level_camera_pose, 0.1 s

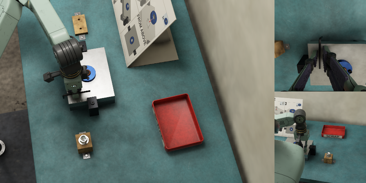R -153 1369 671, 0 100 0, -21 0 98, 14. Base. Camera 1443, 4 90 44, 100 -4 0
R462842418500600500479500598014 B500500500

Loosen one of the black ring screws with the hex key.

R462843418500600500479500598007
